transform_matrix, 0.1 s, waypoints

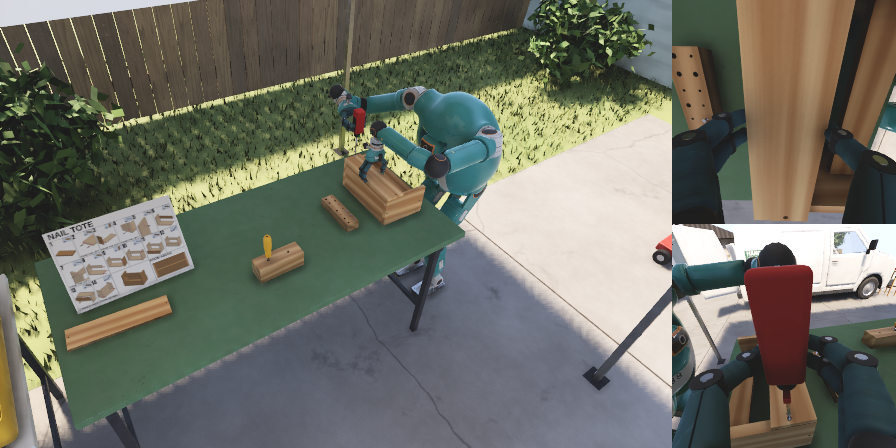R 435 -191 313, 15 97 -21, 99 -15 0, 35, tips 0 -26 145, 12 26 146, -12 26 146. L 451 -31 153, 0 0 -100, -100 3 0, 79, tips 0 51 145, 12 -45 146, -12 -45 146. Base. Camera 1529 1197 1359, -43 -59 -68, -83 55 5
right matrix: 0.035 0.988 0.150 0.435 0.211 -0.154 0.965 -0.191 0.977 -0.002 -0.214 0.313; gripper: 0.035; thumb: 0.000 -0.026 0.145; index: 0.012 0.026 0.146; middle: -0.012 0.026 0.146
left matrix: -0.029 -1.000 -0.003 0.451 -1.000 0.029 -0.001 -0.031 0.001 0.003 -1.000 0.153; gripper: 0.079; thumb: 0.000 0.051 0.145; index: 0.012 -0.045 0.146; middle: -0.012 -0.045 0.146
base: 0.000 0.000 0.000

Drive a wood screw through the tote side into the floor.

right matrix: 0.031 0.988 0.149 0.435 0.204 -0.152 0.967 -0.191 0.979 0.000 -0.206 0.314; gripper: 0.021; thumb: 0.000 0.011 0.127; index: 0.012 -0.008 0.131; middle: -0.012 -0.010 0.129
left matrix: -0.029 -1.000 -0.004 0.452 -1.000 0.029 -0.001 -0.031 0.001 0.004 -1.000 0.153; gripper: 0.064; thumb: 0.000 0.024 0.142; index: 0.012 -0.023 0.143; middle: -0.012 -0.022 0.143
base: 0.001 0.000 0.000
